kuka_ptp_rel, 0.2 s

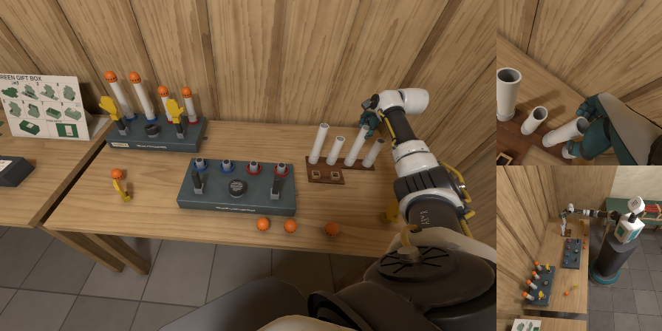R joints 30 57 56 46 -60 2, 457 -721 198, 2 -1 -100, 87 -50 2, 50, tips 15 14 124, 21 79 125, 4 79 125, -12 80 122, -27 82 109. Torso joints 420. Base. Head -25 48. Camera 65 -40 721, 60 -28 -75, -42 -91 0

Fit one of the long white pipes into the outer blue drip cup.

PTP_REL {A1 0.23, A2 -2.09, A3 -3.62, A4 -0.67, A5 3.24, A6 -2.04}
GRIP(50.2)
